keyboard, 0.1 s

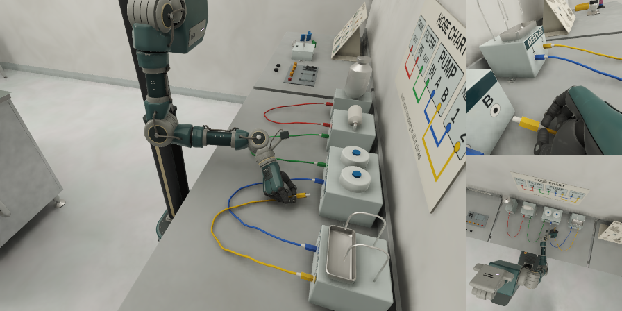R 187 672 590, 71 67 -23, -31 0 -95, 0, tips 18 36 107, 19 53 108, 7 45 62, -10 44 55, -22 42 50. Base. Camera 687, -1 64 77, 100 2 0

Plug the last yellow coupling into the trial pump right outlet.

> d3 r1 s2
